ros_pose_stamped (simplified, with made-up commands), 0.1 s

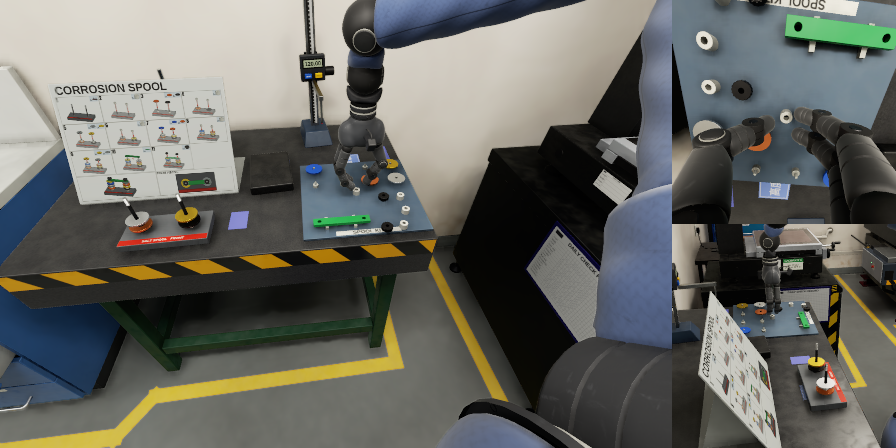R 728 -345 57, 0 0 -100, 23 97 0, 23, tips 0 -23 176, 15 22 178, -15 22 178. Base. Camera 132 -37 530, 67 -27 -69, -38 -93 0
pose: {position: {x: 0.7276, y: -0.3446, z: 0.0570}, orientation: {x: 0.116, y: 0.993, z: 0.002, w: 0.000}}
gripper: {position: 0.0227}
thumb: {thumb_x: 0.0000, thumb_y: -0.0233, thumb_z: 0.1761}
index: {index_x: 0.0152, index_y: 0.0221, index_z: 0.1779}
middle: {middle_x: -0.0152, middle_y: 0.0216, middle_z: 0.1780}
base: {forward: 0.0000, left: 0.0000, turn_left: 0.000}

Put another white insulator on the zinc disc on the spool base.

pose: {position: {x: 0.7280, y: -0.3452, z: 0.0533}, orientation: {x: 0.116, y: 0.993, z: 0.002, w: 0.001}}
gripper: {position: 0.0230}
thumb: {thumb_x: 0.0000, thumb_y: -0.0235, thumb_z: 0.1762}
index: {index_x: 0.0152, index_y: 0.0220, index_z: 0.1780}
middle: {middle_x: -0.0152, middle_y: 0.0220, middle_z: 0.1782}
